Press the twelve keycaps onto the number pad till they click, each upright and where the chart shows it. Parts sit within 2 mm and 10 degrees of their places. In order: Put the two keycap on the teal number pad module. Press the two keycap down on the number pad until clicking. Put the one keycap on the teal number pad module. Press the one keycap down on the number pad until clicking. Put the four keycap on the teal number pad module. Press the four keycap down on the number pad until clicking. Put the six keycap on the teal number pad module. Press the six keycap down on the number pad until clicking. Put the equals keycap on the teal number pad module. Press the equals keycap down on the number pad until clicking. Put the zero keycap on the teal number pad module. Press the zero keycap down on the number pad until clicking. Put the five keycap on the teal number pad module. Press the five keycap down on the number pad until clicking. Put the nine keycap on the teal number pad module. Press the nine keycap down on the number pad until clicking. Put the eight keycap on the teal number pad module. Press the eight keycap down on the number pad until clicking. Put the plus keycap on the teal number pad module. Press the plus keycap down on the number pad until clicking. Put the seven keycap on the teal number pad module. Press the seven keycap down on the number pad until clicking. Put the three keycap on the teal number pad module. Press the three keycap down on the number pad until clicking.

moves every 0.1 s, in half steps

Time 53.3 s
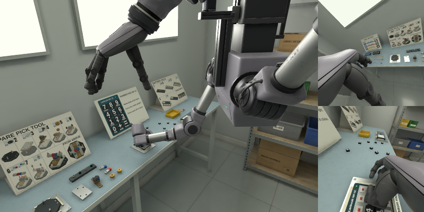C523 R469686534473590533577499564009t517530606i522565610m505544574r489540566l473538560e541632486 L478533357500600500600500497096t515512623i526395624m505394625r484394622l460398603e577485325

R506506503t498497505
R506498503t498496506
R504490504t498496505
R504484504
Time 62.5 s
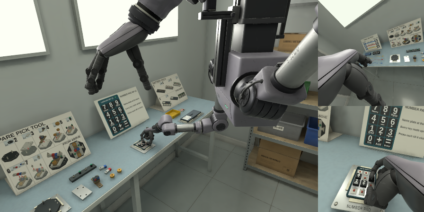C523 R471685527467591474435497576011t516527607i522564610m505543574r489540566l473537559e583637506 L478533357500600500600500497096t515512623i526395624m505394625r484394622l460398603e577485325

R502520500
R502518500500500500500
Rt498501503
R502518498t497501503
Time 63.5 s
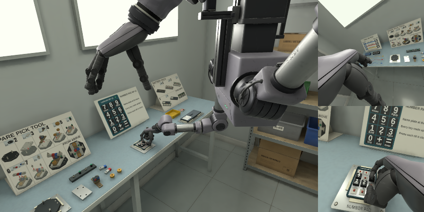C523 R470685527466590474435498576009t517530607i522564610m505543574r489540566l473537559e583637506 L478533357500600500600500497096t515512623i526395624m505394625r484394622l460398603e577485325

R504500500t495498505
R504492500t495497504
R506484503502498500500
R513476513508494495500t498497501
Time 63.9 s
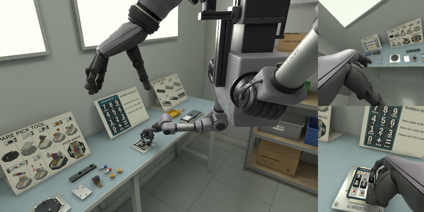C523 R471683527467591474434498575011t512528612i522564610m505543574r489540566l473537559e584637507 L478533357500600500600500497096t515512623i526395624m505394625r484394622l460398603e577485325

R522474532515488490500t502500498
R536480554524480483500t504501497
R552488573534472476500t503501497
R564496588543466473500
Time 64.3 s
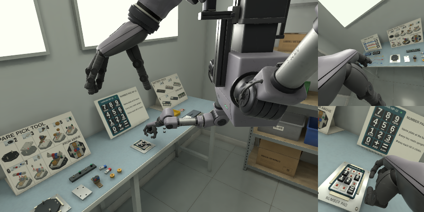C523 R479679538481597487424494565010t515528609i522564610m505543574r489540566l473537559e589633518 L478533357500600500600500497096t515512623i526395624m505394625r484394622l460398603e577485325

R568502591548466475500
R572510593552464478500
R568514589550466480500
R561518580545472485500
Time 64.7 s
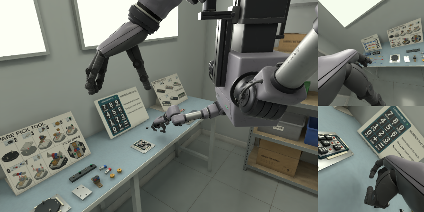C523 R495681559497598520409489540010t515528609i522564610m505543574r489540566l473537559e599623534 L478533357500600500600500497096t515512623i526395624m505394625r484394622l460398603e577485325

R549520563537478490500
R537528544528484495500
R523532528518490498500
R510530515
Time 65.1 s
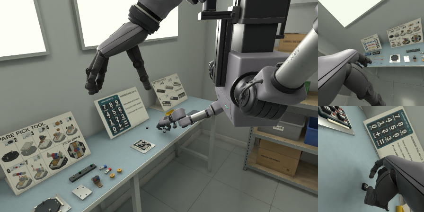C523 R503686570498592540404487526010t515528609i522564610m505543574r489540566l473537559e604619537 L478533357500600500600500497096t515512623i526395624m505394625r484394622l460398603e577485325

R503524508502498500500
R498516504
R500512504
hold
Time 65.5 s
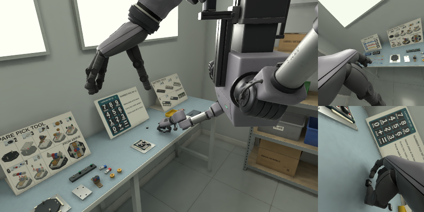C523 R503690571498591541404487525010t515528609i522564610m505543574r489540566l473537559e603620536 L478533357500600500600500497096t515512623i526395624m505394625r484394622l460398603e577485325

hold
hold
R498500500t501501500i500498500
Rt501505500i500495500
hold
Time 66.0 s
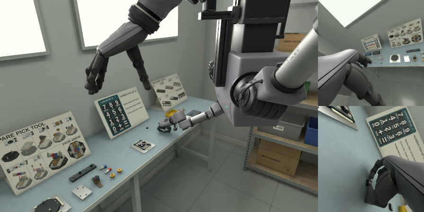C523 R503690571498591541404487525006t516531609i522561610m505543574r489540566l473537559e603621535 L478533357500600500600500497096t515512623i526395624m505394625r484394622l460398603e577485325

Ri500495500
Rt500498499i500499499
Rt500500498i500497498r500500499
R500500500t501503497i500496497m500500497r500500497l500500498
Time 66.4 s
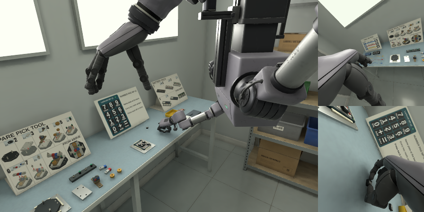C523 R503690571498591541404487525005t516531608i522559609m505543574r489540565l473537559e603621535 L478533357500600500600500497096t515512623i526395624m505394625r484394622l460398603e577485325

Rt501506498i500495498
Rm500500497r500500497l500500497
Rt500506498i499494498m500500497r500500497
R500498500t500507498m500500497l500500498
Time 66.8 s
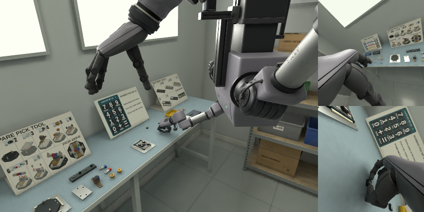C523 R503690571498591541404487525004t516532608i522558609m505543569r489540561l473537556e603621535 L478533357500600500600500497096t515512623i526395624m505394625r484394622l460398603e577485325

R500488500m500500497r500500497l500500498
R500476498m500500497l500500498
R493468489500494500500m500500497r500501497l500500498
R483468474498486500500
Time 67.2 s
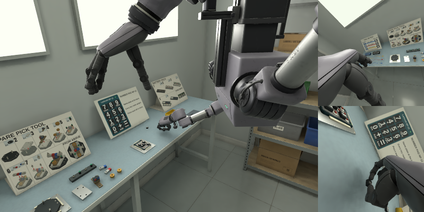C523 R502685569497591540403487522004t515532608i522558610m505543566r488541558l473537554e604618538 L478533357500600500600500497096t515512623i526395624m505394625r484394622l460398603e577485325

R467472451498474498500m500501497r500501498l500501498
R452474431496464498500
R438480414496454498500
R436484408494450499500i499493496m500501499r500501499l500501499
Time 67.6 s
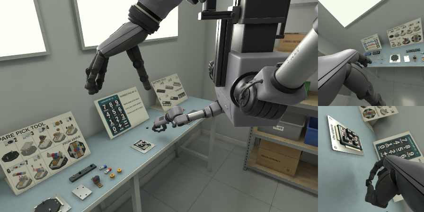C523 R491680554487592536401488494004t515532608i522558610m505544563r488541557l473538552e601622535 L478533357500600500600500497096t515512623i526395624m505394625r484394622l460398603e577485325

R431486403494448499500
R433490403494448499500
R431496401494446499500
R433500405496448498500t502507497r500501500l500501499
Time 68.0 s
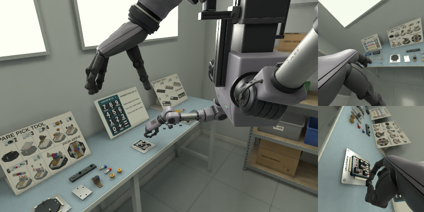C523 R476678534476594526410488459005t515532608i522558610m505545563r488542556l472539551e591630526 L478533357500600500600500497096t515512623i526395624m505394625r484394622l460398603e577485325

R440504414496454496500
R450508427496460496500
R467518451496472498500
R479524470498482498500
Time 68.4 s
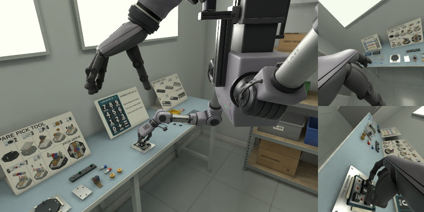C523 R466681520472594518423489438005t516532609i522558609m505545563r488543556l472540551e578635517 L478533357500600500600500497096t515512623i526395624m505394625r484394622l460398603e577485325

R490518485
R495506494
hold
hold
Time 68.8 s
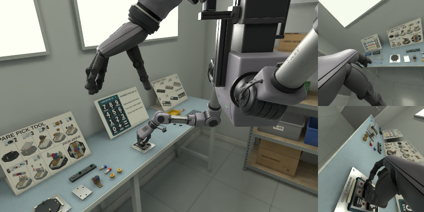C523 R465682519472595517424489436005t516532609i522558609m505545563r488543556l472540551e575635515 L478533357500600500600500497096t515512623i526395624m505394625r484394622l460398603e577485325

hold
hold
R502502502
hold
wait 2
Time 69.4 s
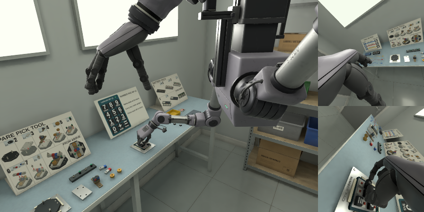C523 R466683519472595517424489436005t516532609i522558609m505545563r488543556l472540551e575635516 L478533357500600500600500497096t515512623i526395624m505394625r484394622l460398603e577485325

R506500497498498504500
R511500495499496508500
R513502495501494508500
R509502493499494508500
